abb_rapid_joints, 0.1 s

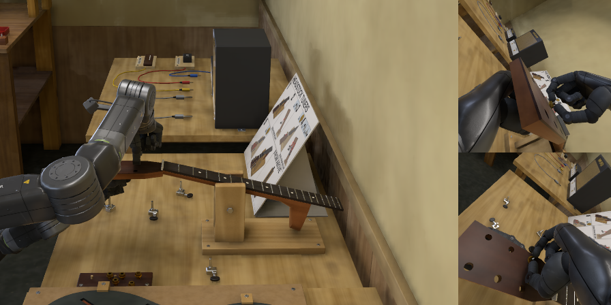R joints 111 19 -81 77 105 -69 -12, 551 37 195, 0 -1 -100, 31 95 -1, 2, tips 18 34 106, 19 56 108, 6 45 62, -10 42 56, -22 42 51. L joints 35 -1 -52 110 -77 -83 155, 537 41 171, 95 -19 25, -19 -98 -1, 5, tips 15 -32 124, 17 -60 125, 7 -45 62, -10 -43 56, -22 -42 51. Torso joints 176. Base. Camera 295 -1468 865, 28 88 -39, 96 -30 2
T_ROB_R: MoveAbsJ [111.4,18.6,-80.6,77.3,104.8,-69.0,-11.8], vmax, fine, tool0;
T_ROB_R: g_MoveTo 1.7;
T_ROB_R: Set_thumb [17.9,34.2,106.3];
T_ROB_R: Set_index [19.5,56.5,107.9];
T_ROB_R: Set_middle [6.4,45.4,62.3];
T_ROB_R: Set_ring [-10.4,42.5,56.1];
T_ROB_R: Set_little [-21.9,41.9,51.4];
T_ROB_L: MoveAbsJ [34.7,-0.6,-52.1,110.0,-77.1,-82.9,155.1], vmax, fine, tool0;
T_ROB_L: g_MoveTo 4.7;
T_ROB_L: Set_thumb [15.0,-32.4,123.8];
T_ROB_L: Set_index [16.9,-59.7,125.2];
T_ROB_L: Set_middle [6.7,-44.6,62.4];
T_ROB_L: Set_ring [-10.0,-43.2,56.2];
T_ROB_L: Set_little [-22.0,-42.2,51.1];
Set_torso [175.6];
Set_base [0.0,0.0,0.0];

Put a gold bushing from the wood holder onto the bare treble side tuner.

T_ROB_R: MoveAbsJ [117.7,20.4,-88.4,88.0,90.1,-64.6,27.0], vmax, fine, tool0;
T_ROB_R: g_MoveTo 0.0;
T_ROB_R: Set_thumb [19.6,42.4,103.1];
T_ROB_R: Set_index [19.8,48.8,104.1];
T_ROB_R: Set_middle [6.4,45.4,62.2];
T_ROB_R: Set_ring [-10.6,42.7,55.8];
T_ROB_R: Set_little [-21.2,41.1,52.1];
T_ROB_L: MoveAbsJ [34.8,-0.7,-52.0,110.0,-77.1,-82.9,155.0], vmax, fine, tool0;
T_ROB_L: g_MoveTo 0.0;
T_ROB_L: Set_thumb [18.7,-48.5,118.8];
T_ROB_L: Set_index [19.1,-41.1,117.5];
T_ROB_L: Set_ring [-10.2,-42.6,55.7];
T_ROB_L: Set_little [-21.7,-42.2,51.2];
Set_base [-0.1,-0.1,0.0];
